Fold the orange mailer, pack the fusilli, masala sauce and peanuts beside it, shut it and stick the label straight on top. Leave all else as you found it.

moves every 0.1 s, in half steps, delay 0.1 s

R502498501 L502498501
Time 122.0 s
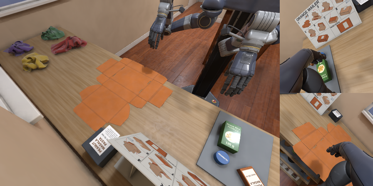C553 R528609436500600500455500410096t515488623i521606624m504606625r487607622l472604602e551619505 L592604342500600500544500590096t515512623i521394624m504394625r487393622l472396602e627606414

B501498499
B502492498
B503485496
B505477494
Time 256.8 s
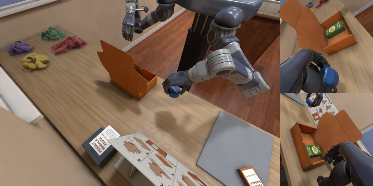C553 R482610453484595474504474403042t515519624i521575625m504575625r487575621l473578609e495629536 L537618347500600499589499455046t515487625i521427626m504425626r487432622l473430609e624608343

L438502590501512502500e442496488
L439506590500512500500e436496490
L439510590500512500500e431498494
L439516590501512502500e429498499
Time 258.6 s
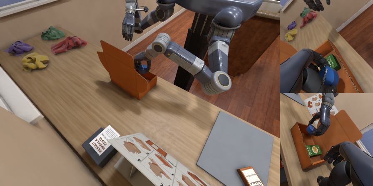C553 R481610453484595474504474404042t515519624i521575625m504575625r487575621l473578609e495629536 L503627396500600500576500435046t515487625i521427626m504425626r487432622l473430609e583606344

Lt501480497i499510498r500502499
hold
hold
L506526498500502500500
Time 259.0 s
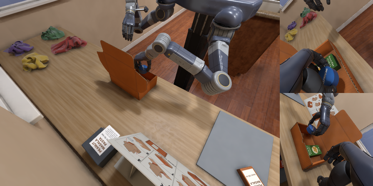C553 R481610453484595474504474404042t515519624i521575625m504575625r487575621l473578609e495629536 L503627396500600500576500435046t515487625i521427626m504425626r487433621l473430609e583606344

L507554496
L505566496
L504568499e517536509
L502568499e516532510
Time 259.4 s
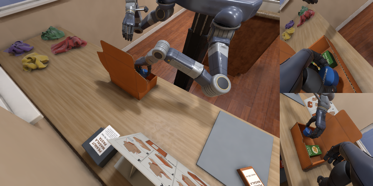C553 R481610453484595474504474404042t515519624i521575625m504575625r487575621l473578609e495629536 L503639396500600500576500435046t515487625i521427626m504425626r487433621l473430609e587615345

L502562499e514530510
L502550499
L502538501
L502520501
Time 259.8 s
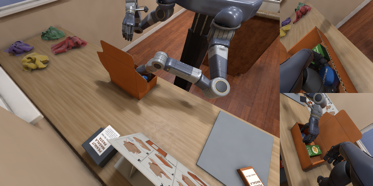C553 R481610453484595474504474404042t515519624i521575625m504575625r487575621l473578609e495629536 L503652395500600500576500435046t515487625i521427626m504425626r487433621l473430609e590621347

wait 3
Lt500490499i500505499m500504499r500501500
Lt499500500i500501500m500501500r500501500
Lt500501500i500498500m500498500r500498500l500498500
Lt500502500i500497500m500497500r500497500l500497500
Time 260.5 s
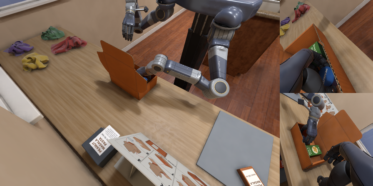C553 R481610453484595474504474404042t515519624i521575625m504575625r487575621l473578609e495629536 L503653396500600500576500435048t515489625i521427626m504425626r487433621l473430609e590621348

Lt500503500i500496500m500496500r500495500l500495500
Lt500506500i500490500m500492500r500488500l500488500
Lt500511500i500484500m500486500r500479500l500480499
Lt500506500m500487500
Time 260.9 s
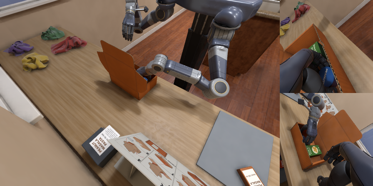C553 R481610453484595474504474404042t515519624i521575625m504575625r487575621l473578609e495629536 L503653396500600500576500435061t515494625i521419626m504418626r487423622l473420609e590621348

Lm500490499l500493499
Li500499500m500494499l500498499
L502482501
L502448501
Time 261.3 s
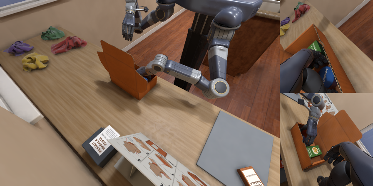C553 R481610453484595474504474404042t515519624i521575625m504575625r487575621l473578609e495629536 L503653395500600500576500435076t515498625i521409626m504406625r487409621l473408608e590621347

L502418499t500499500m501500500
L502400499m500503500l500501501e474444483
L514406485500498500500e494444479
L536430460498492501500l500500501
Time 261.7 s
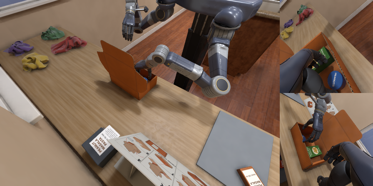C553 R481610453484595474504474404042t515519624i521575625m504575625r487575621l473578609e494629536 L504635395499600500576500435075t515498625i521409626m504406625r487409621l472407608e587610344

L555460435499488502500m500502501l500499500
L565484419497486503500
L570498414497484503500m500501500e592516499
L569502416497484503500e594514505
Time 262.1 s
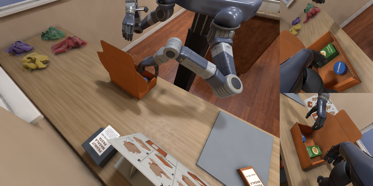C553 R481610453484595474504474404042t515519624i521575625m504575625r487575621l473578609e494629536 L515627380497600498582501442074t515498625i521409626m504409626r487409621l472407608e604611341

L569504416496486501500e585512510
L569504416496486501500e580514515
L567502417496484501500e575514519
L567500417494484502500e568512523
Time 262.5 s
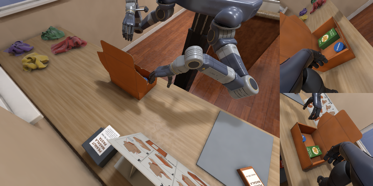C553 R481610453484595474504474404042t515519624i521575625m504575625r487575621l473578609e494629536 L530628361496600495588501452074t515498625i521409626m504409625r487409621l472407608e622614345

L569500416494484502500e562510525
L569502416496486501500e558506524
L567502417496486501500
L567500417494484502500
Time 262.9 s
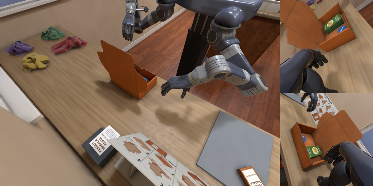C553 R482610453484595474504474404042t515519624i521575625m504575625r487575621l473578609e495629536 L544628342495599491593502463074t515498625i521409626m504409625r487409621l472407608e635617350

L567502417494484500500
L567502417496484499500e532494515
L567502417496484499500e529490512
L569500416494486502500e524490511
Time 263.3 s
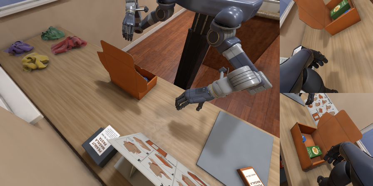C553 R481610453484595474504474404042t515519624i521575625m504575625r487575621l473578609e495629536 L559629323495599488597501474074t515498625i521409626m504409625r487409621l472407608e643616354

L567500417494486502500e519490507
L567500417494484500500e514488504
L567500417494484500500e510484499
L567500417494484500500e507482496
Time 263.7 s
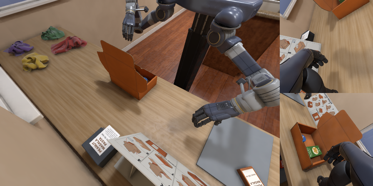C553 R482609453484595474504474403042t515519624i521575625m504575625r487575621l473578609e495629536 L573629304496599483599502485074t515498625i521409626m504409625r487409621l472407608e646614355

L567502419494484500500e504480493
L565500419493484498500
L565500418495484497500
L565500418496484499500
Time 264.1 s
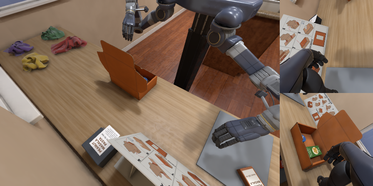C553 R482610453484595474504474403042t515519624i521575625m504575625r487575621l473578609e494629536 L588630285499598479600501497074t515498625i521409626m504409625r487409621l472407608e646609353

L567502417494486500500e485466479
L567502417493486498500e481460479
L559498426493486498500e475458474
L548498439495488497500
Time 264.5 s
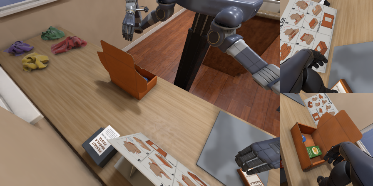C553 R482610453484595474504474403042t515519624i521575625m504575625r487575621l473578609e495629536 L603631266502597476600500508074t515498625i521409626m504409625r487409621l472407608e641601348

L533498458496492499500
L514498483498496499500
hold
hold
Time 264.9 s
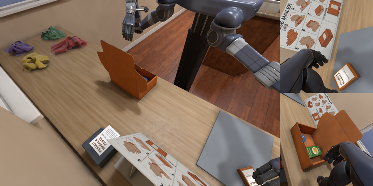C553 R482610452484595474504474403042t515519624i521575625m504575625r487575621l473578609e494629536 L608631258503597475599500513074t515498625i521409626m504409625r487409621l472407608e638597345

hold
hold
hold
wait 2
L492526502498498501500t500502500i500498500m500498500r500497500l500498499
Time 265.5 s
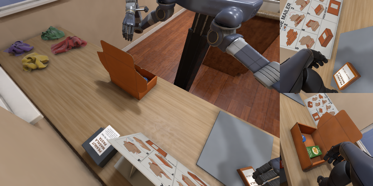C553 R482610453484595474504474403042t515519624i521575625m504575625r487575621l473578609e494629536 L608631258504597475599500513074t515498625i521409626m504409625r487409621l472407608e638597345

L485556500
L489572499500498500500
L494570500
L499562502
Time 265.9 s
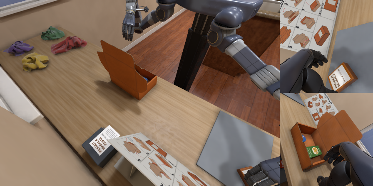C553 R482610453484595474504474403042t515519624i521575625m504575625r487575621l473578609e494629536 L606641258504597474599500515077t515499625i521407626m504407625r487406621l472405607e637603346

L501546504
L501526504
hold
hold
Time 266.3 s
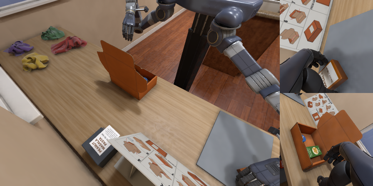C553 R482610453484595474504474403042t515519624i521575625m504575625r487575621l473578609e494629536 L606652258504597474599500515078t515500625i521407626m504407625r487406621l472405607e636608347

hold
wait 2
L501496502
hold
hold
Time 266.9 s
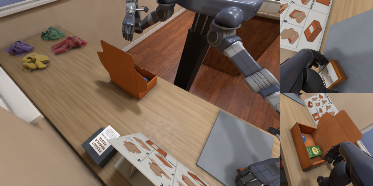C553 R482610453484595474504474403042t515519624i521575625m504575625r487575621l473578609e494629536 L606652258504597474599500515078t515500625i521407626m504407625r487406621l472405607e636608347

hold
Lt500497500i500503500m500505500r500505500l500512502
hold
Lt500497500m500505500r500505500l500510502
Lt500497500i500503500m500505500r500505500l500507501
Lt500497500m500505500r500505500l500506500
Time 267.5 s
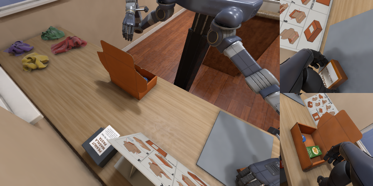C553 R482610453484595474504474403042t515519624i521575625m504575625r487575621l473578609e494629536 L606652258504597474599500515071t515497625i521410626m504412625r487411621l473417609e636608347

Lt500497500i500503500m500505500r500505500
Lt500496500i500503500m500505500r500505500l500504500
Li500503500m500505500r500505500l500505500
Lt500496500i500503500m500505500r500505500l500505500
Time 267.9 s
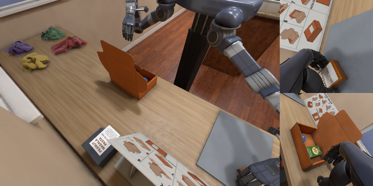C553 R482610453484595474504474403042t515519624i521575625m504575625r487575621l473578609e494629536 L606652258504597474599500515062t515493625i521414626m504419625r487418621l473424609e636608347

Lt500501500i500503500m500505500r500505500l500505500
Li500503500m500505500r500505500l500505500
Li500504500m500505500r500505500l500505500
Li500504500m500499500r500505500l500505500
Li500505500m500499500r500505500l500505500
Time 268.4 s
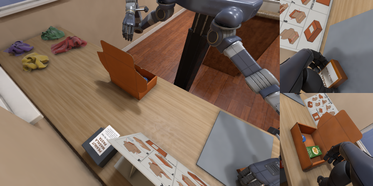C553 R482610453484595474504474403042t515519624i521575625m504575625r487575621l473578609e494629536 L606652258504597474599500515057t515494625i521419626m504425626r487425621l473432609e636608347

Li500506500r501500500l500505500
Li500506500r500499500l500505500
Li500507500l500505500
Lt500498500i500502500m500501500l499497500
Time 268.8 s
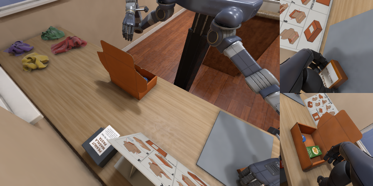C553 R482610453484595474504474403042t515519624i521575625m504575625r487575621l473578609e494629536 L606652258504597474599500515055t515494625i521425626m504424626r487426622l473438609e636608347

Lt500491500i500505499m500503499r500501500l500490500
Lt501483499i500507498m500504499r500502500
Lt501480499i500510498m500504499
Lt501482499r500503499
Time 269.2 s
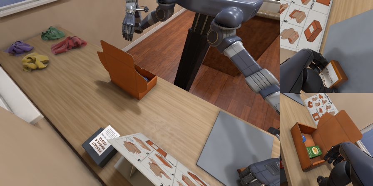C553 R482610453484595474504474403042t515519624i521575625m504575625r487575621l473578609e494629536 L606652258504597474599500515052t515492625i521426626m504425625r487426622l473430609e636608347

L499478504t501480498i499513498m500506499l500502500
L499444504e511472497
L497416511
L490404528500504500500t500480498
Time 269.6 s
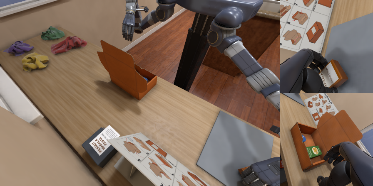C553 R482610452484595474504474403042t515519624i521575625m504575625r487575621l473578609e494629536 L606644258504597474599500515051t516492625i521426626m504426625r487427621l473431609e638604347

L480418552500508500500
L469442576500512500500
L463462593501514502500e542526535
L459470598501514502500e537524533
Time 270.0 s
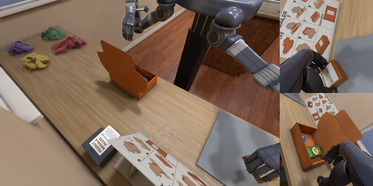C553 R482610453484595474504474403042t515519624i521575625m504575625r487575621l473578609e495629536 L600629271502596473600500508051t516492625i521426626m504426625r487427621l473431609e647606353

L456474597502514499500e528522529
L454474598502516499500e520518523
L451476594502516501500e514516519
L449478593502516501500e508516514
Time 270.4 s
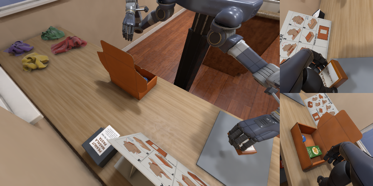C553 R482610453484595474504474403042t515519624i521575625m504575625r487575621l473578609e494629536 L591623292500596473600499497051t516492625i521426626m504426625r487427621l473431609e652610358

L444482592502516501500e502514508
L439484590501516502500e497512503
L436488586500516500500t499480498e491508497
L434490585500516500500e487504491
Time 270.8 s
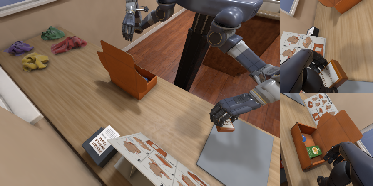C553 R482610453484595474504474403042t515519624i521575625m504575625r487575621l473578609e494629536 L580620309497596474599500487051t516492625i521426626m504426625r487427621l473431609e652612360

L433490583502516501500e481504485
L431492582502514501500e477500480
L430494580500514500500e472496475
L430494580500516500500e467494473
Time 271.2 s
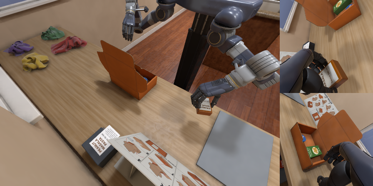C553 R482610453484595474504474403042t515519624i521575625m504575625r487575621l473578609e494629536 L565618327494597475597500476051t515492625i521426626m504426625r487427621l473431609e649613357

L428496578501516502500e459490469
L425498577501514502500e452490466
L425498575500516500500e443486463
L423500571500516500500e436486463
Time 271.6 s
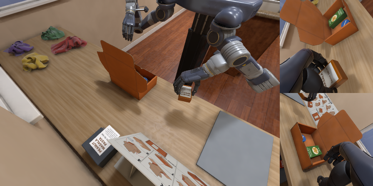C553 R481610453484595474504474403042t515519624i521575625m504575625r487575621l473578609e495629536 L547618347491597476593500463051t515492625i521426626m504426625r487427621l473431609e636610348

L421504570501514502500e427486466
L418506567501514502500e424488469
L417508563500516500500e412484472
L416512559500516500500e410488479
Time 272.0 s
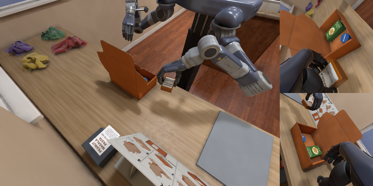C553 R481610453484595474504474403042t515519624i521575625m504575625r487575621l473578609e494629536 L531619360488597477589500454051t515492625i521426626m504426625r487427621l473431609e624607342

L414514555501516502500e409492488
L411516552501514502500e408492494
L411518550501514502500e408492501
L410518548499516502500
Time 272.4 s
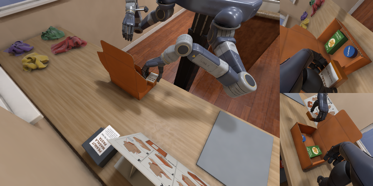C553 R481610453484595474504474403042t515519624i521575625m504575625r487575621l473578609e494629536 L509623374486597479582500443051t515492625i521426626m504426625r487427621l473431609e598604340

L419518542499514502500
L433514535501510502500
L457508524501508502500
L484502509
